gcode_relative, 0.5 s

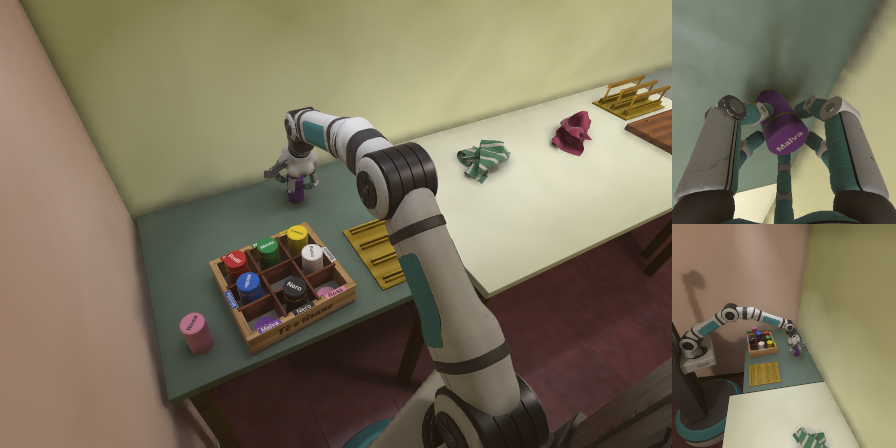R 792 -261 81, 35 -13 -93, 51 -81 30, 51, tips 0 -34 147, 32 -11 146, 20 28 147, -19 27 147, -32 -11 146. Base. Camera 87 282 786, 49 -50 -71, -70 -71 1

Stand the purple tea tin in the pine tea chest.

G91 G1 X0.0 Y0.0 Z0.0 A0.0 B0.0 C0.0 S31.8
M100 (thumb) 0.0 11.8 -5.2
M100 (index) -16.6 5.9 -7.5
M100 (middle) -9.4 -13.5 -7.6
M100 (ring) 10.3 -14.7 -8.5
M100 (little) 16.7 6.1 -7.7
